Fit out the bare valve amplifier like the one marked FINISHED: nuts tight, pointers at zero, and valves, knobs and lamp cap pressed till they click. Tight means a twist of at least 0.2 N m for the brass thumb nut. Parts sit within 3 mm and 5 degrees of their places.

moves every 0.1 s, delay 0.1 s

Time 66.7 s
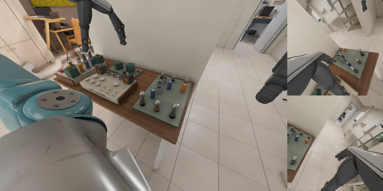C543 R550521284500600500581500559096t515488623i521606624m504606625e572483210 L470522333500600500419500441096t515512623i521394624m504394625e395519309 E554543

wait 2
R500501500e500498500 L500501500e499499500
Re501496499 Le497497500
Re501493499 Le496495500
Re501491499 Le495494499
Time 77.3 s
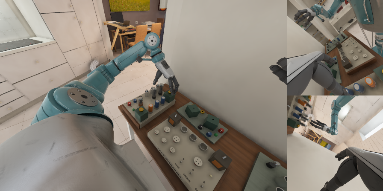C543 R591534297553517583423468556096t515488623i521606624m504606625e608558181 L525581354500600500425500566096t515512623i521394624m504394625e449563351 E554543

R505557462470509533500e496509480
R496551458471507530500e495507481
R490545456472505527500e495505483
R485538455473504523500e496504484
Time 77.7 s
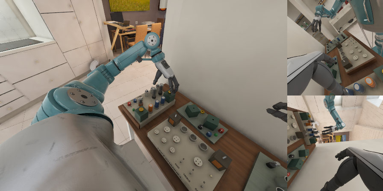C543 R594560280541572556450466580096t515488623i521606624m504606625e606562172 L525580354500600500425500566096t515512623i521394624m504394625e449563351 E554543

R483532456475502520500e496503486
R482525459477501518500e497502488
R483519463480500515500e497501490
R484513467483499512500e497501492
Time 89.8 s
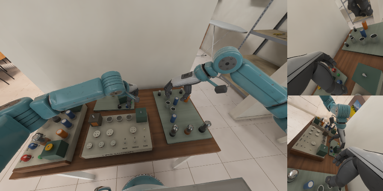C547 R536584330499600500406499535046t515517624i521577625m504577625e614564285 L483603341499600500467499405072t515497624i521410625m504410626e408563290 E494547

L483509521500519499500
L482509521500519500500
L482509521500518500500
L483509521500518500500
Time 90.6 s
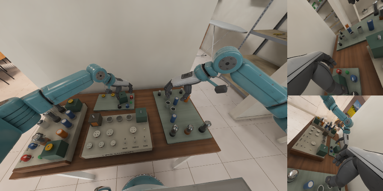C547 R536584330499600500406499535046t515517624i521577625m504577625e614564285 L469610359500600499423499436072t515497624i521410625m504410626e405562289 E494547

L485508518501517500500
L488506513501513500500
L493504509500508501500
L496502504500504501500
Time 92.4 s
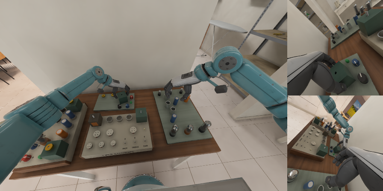C547 R536584330499600500406499535046t515517624i521577625m504577625e614564285 L462621368500600500409501458059t515491624i521416625m504417626e418565293 E494547

Lt500501500i500505500m500501500
Lt500496500i500502500m500502500
Lt500489499i500506499m500504499
L500499500t501481498i500510499m500506499
L500496500t501481498i499511499
L500491500t501480497i499513498m500508498
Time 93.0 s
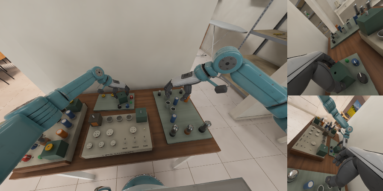C547 R536584330499600500406499535046t515517624i521577625m504577625e614564285 L461621367500600500409500458053t515488624i521420625m504419626e417565293 E494547

L498483496500501500500m500509498e489490499
L495476490500502500500
L488471479500504500500
L482470469500506500500
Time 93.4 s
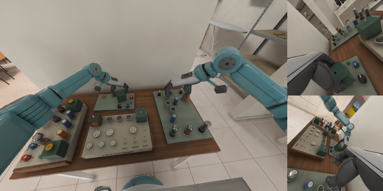C547 R536585330499600500406499535046t515517624i521577625m504577625e613564285 L459613363500600501408500461053t515488624i521421625m504420625e409562291 E494547

L478470463500507500500
L478470459499508500500
L477469458499508500500
L477470457499508500500
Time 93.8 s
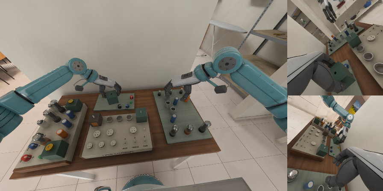C547 R536585330499600500406499535046t515517624i521577625m504577625e614564285 L451602349500600501405500470053t515488624i521421625m504420625e396560283 E494547

L476473457499508500500
L476477456499508499500e470488471
L476487457499508499500
L477496459499508500500
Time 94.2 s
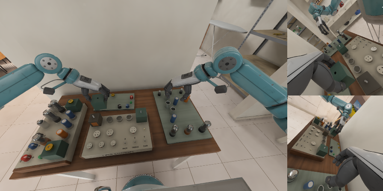C547 R536584330499600500406499535046t515517624i521577625m504577625e614564285 L440591328500600501402500482053t515488624i521421625m504420625e379554267 E494547

L482502468499507500500
L488504479499505500500
L494503490
hold
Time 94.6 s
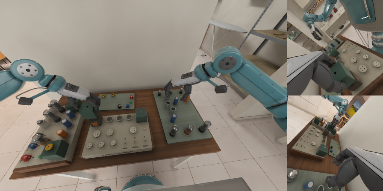C547 R536584330499600500406499535046t515517624i521577625m504577625e614564285 L435592319500600501401500489053t515488624i521421625m504420625e374554260 E494547

L500500500
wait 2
L501501500
L501503501499500500500
L501508501
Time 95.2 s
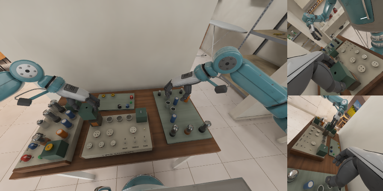C547 R536584330499600500406499535046t515517624i521577625m504577625e614564285 L435592318500600500401500489053t515488624i521421625m504420625e374554259 E494547

L501513501499500499500
L501517500
L501520499500500500500
L500521499
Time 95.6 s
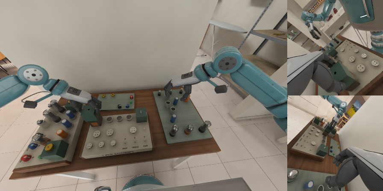C547 R536584330499600500406499535046t515517624i521577625m504577625e614564285 L435599319501600499401501489053t515488624i521421625m504420625e374557259 E494547

L500520500
L500520501t500480498i500512499m501507499
L500519500
L500516499
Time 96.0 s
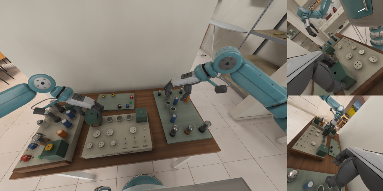C547 R536584330499600500406499535046t515517624i521577625m504577625e614564285 L435606319500600499401500489053t515488624i521421625m504420625e375560259 E494547

L500512500
L500508500
L500505500
hold
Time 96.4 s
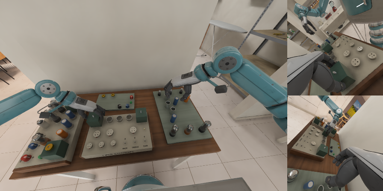C547 R536584330499600500406499535046t515517624i521577625m504577625e614564285 L435612319500600499401500489053t515488625i521420626m504420626e375562258 E494547

hold
Lt500490499i500506499m500504499
Lt501500500i500501500m500501500
Lt500501500i500499500m500499500
Lt500501500i500498500m500498500
Lt500501500i500498500m500497500
Lt500502500i500497500m500497500
Lt500506500i500494500m500494500
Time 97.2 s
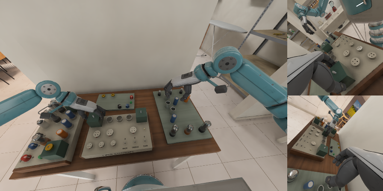C547 R536584330499600500406499535046t515517624i521577625m504577625e614564285 L435612319500600499401500489058t515490625i521418626m504417626e375562258 E494547

Lt500505500
Lt500503500
L500497500
L500493500e499495501
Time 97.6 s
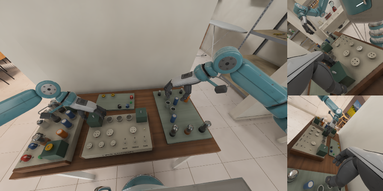C547 R536584330499600500406499535046t515517624i521577625m504577625e614564285 L435612319500600499401500489068t515495625i521413626m504412626e375562258 E494547

L499487502500499500500e498492501
L499482506500497500500t500499500e499491503
L498480514500494500500t500495500i500505500m500506500
L496482523500489500500t500490500i500511500m500511500
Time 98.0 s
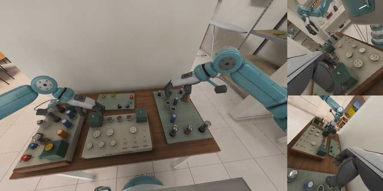C547 R536584330499600500406499535046t515517624i521577625m504577625e614564286 L435606320500600499401500486067t515495625i521412626m504412626e375559259 E494547

L494490530500485500500t500489500i500512500m500512500
L493498535501483500500t500490500i500505500m500505500
L494507537501483500500t500497500i500505500m500505500
L494514537500482501500t500497500
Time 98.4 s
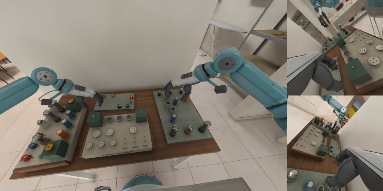C547 R536585330499600500406499535046t515517624i521577625m504577625e614564285 L432603333501600499406500465045t515483625i521423626m504423626e377558264 E494547

L494518537500482501500t500500499i500502500m500502500
L493519537501482500500t501493499i500505499m500503499
L493519537501482500500t500499500i500501500m500501500
L493520537501482501500t500499500i500499500
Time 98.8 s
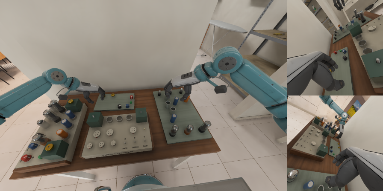C547 R536585330499600500406499535046t515517624i521577625m504577625e614564285 L430610349501600499418500442038t515480624i521428625m504426625e383561270 E494547

L493520537501482501500i500498500m500499500e518503517
L493520537501482501500
L493519536501482501500
L495519534501483500500
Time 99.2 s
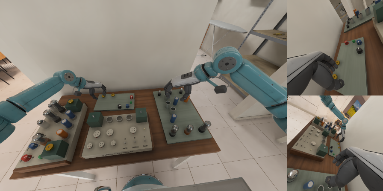C547 R536585330499600500406499535046t515517624i521577625m504577625e614564286 L426620366500600499439499421039t515480624i521426625m504426625e394564280 E494547

L495516529501486500500
L496511522501490501500
L498506513501494501500
L499503505501497501500
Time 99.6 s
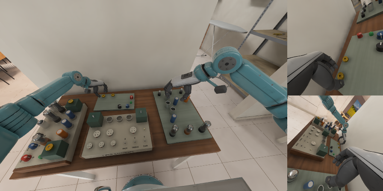C547 R536585330499600500406499535046t515517624i521577625m504577625e614564285 L425624375501600499451500413039t515480624i521426625m504426625e401565285 E494547

hold
hold
L500500500
hold
L500503500
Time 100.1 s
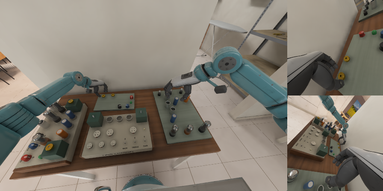C547 R536585330499600500406499535046t515517624i521577625m504577625e614564285 L425625376500600500452500412039t515480624i521426625m504426625e402565286 E494547

L500506500t500498500i500502500m500503500
L500511500t500496500i500504500m500505500
L500514500t500496500
L500512500t500496500i500504500m500505500
